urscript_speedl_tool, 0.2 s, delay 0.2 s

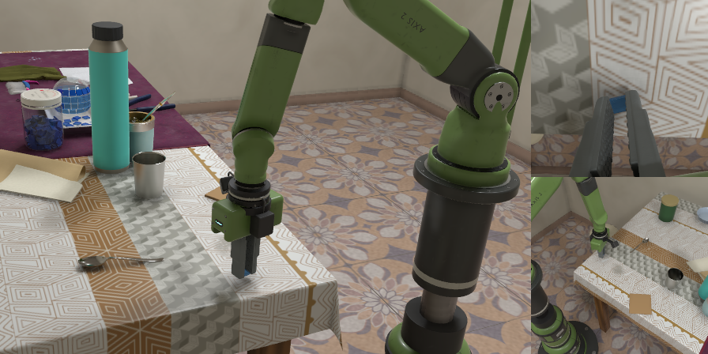R 5 590 909, 0 100 0, 75 0 66, 14. Camera 598, 3 41 91, 100 -7 0

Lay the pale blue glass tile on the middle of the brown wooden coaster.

speedl(in_tool([0.000, 0.001, -0.005, 0.00, 0.00, 0.00]), a=5)
rq_move(235)
